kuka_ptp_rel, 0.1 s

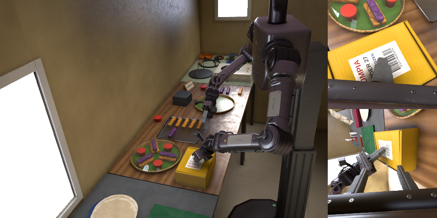R joints -1 52 -39 104 -33 10 111, 369 -72 992, 24 85 -48, -13 -46 -88, 60. L joints 12 47 -60 98 -15 -23 41, 417 102 895, 43 -44 -79, -71 -70 0, 0. Torso joints 945. Base. Camera 362 1308 1853, 14 -87 -48, -99 -11 -9

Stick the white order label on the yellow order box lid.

R: PTP_REL {A1 -0.40, A2 0.54, A3 0.27, A4 0.41, A5 0.16, A6 0.24, A7 0.15}
L: PTP_REL {A1 -0.05, A2 -0.13, A3 0.01, A4 1.21, A5 -0.08, A6 -1.30, A7 0.25}
L: GRIP(2.2)
